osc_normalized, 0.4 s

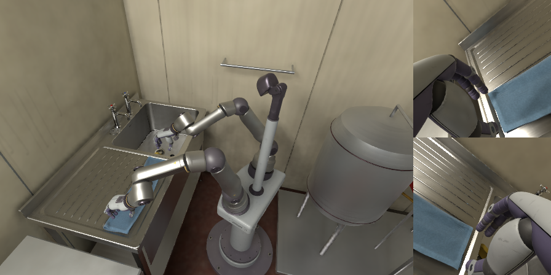R 491 223 1036, 8 4 -100, 92 37 9, 50, tips 16 18 137, 25 84 138, 6 85 138, -15 85 134. L 324 638 1037, 8 4 -100, -92 -38 -9, 49, tips 16 -18 137, 25 -84 138, 5 -84 137, -15 -85 134. Camera -304 881 1953, 46 -62 -64, -80 -60 1

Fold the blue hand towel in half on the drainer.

[-0.212, -0.113, 0.140, -0.033, 0.091, 0.002, 0.06, 0.000, 0.000, 0.000, 0.000, 0.000, 0.000, 0.000, 0.000, 0.000, 0.000, 0.000, 0.000, -0.229, -0.078, 0.140, -0.043, 0.098, 0.002, 0.06, 0.000, 0.000, 0.000, 0.000, 0.000, 0.000, 0.000, 0.000, 0.000, 0.000, 0.000, 0.000]
